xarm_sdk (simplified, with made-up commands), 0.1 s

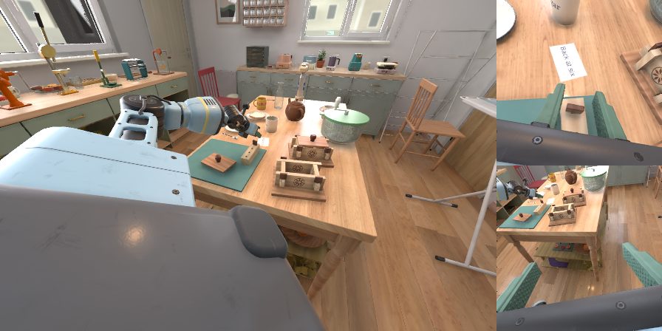R 378 -185 355, 38 84 -40, 92 -40 3, 110. L 476 789 104, 64 39 -66, 52 -85 0, 38. Base. Head 69 37. Camera 171 81 490, 28 75 -60, 94 -35 0
right.set_servo_cartesian([378.1, -184.8, 355.3, 175.5, -66.4, 70.7])
right.set_gripper_position(850)
left.set_servo_cartesian([476.3, 789.5, 104.2, 179.7, -49.1, 31.9])
left.set_gripper_position(294)
base.move(0.0, 0.0, 0.0)
head.move(69.2, 36.8)

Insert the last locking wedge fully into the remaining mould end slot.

right.set_servo_cartesian([378.3, -184.7, 355.2, 175.5, -66.4, 70.7])
left.set_servo_cartesian([477.2, 789.1, 103.2, 179.6, -49.0, 32.0])
